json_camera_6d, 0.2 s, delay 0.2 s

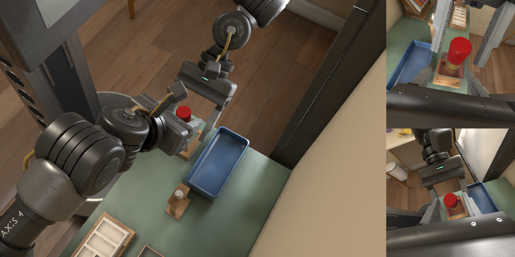R -19 -26 716, 42 -19 89, 79 57 -25, 54. L -15 -6 777, -43 87 24, -85 -48 21, 76. Camera 1597, 5 -47 -88
{"right": {"position": [-0.019, -0.026, 0.716], "rotation": [0.452, -0.802, -0.391, 0.786, 0.566, -0.251], "gripper": 0.054}, "left": {"position": [-0.015, -0.006, 0.777], "rotation": [-0.297, 0.119, -0.947, -0.852, -0.481, 0.206], "gripper": 0.076}}

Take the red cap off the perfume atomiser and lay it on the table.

{"right": {"position": [-0.019, -0.026, 0.713], "rotation": [0.443, -0.805, -0.396, 0.791, 0.558, -0.250], "gripper": 0.017}, "left": {"position": [-0.014, -0.006, 0.777], "rotation": [-0.297, 0.120, -0.947, -0.852, -0.481, 0.206], "gripper": 0.041}}
